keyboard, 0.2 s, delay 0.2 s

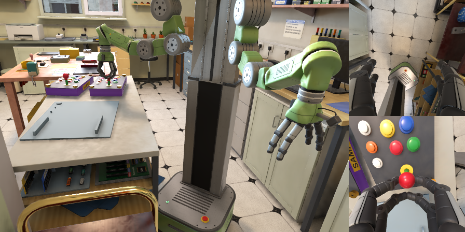R -390 381 1390, 0 100 -7, 100 -1 -7, 26, tips 18 -21 146, 18 22 146, -18 4 140, -18 -5 140. L 364 355 588, 0 100 0, -93 0 -37, 126, tips 18 74 147, 18 -74 147, -18 -74 147, -18 74 147. Base. Camera 494, 1 41 91, 100 -3 0

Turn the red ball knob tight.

R> a5 w3 e20 x15 thumb 1 -1 2 index 0 2 2 middle 0 1 2 ring 0 -1 2
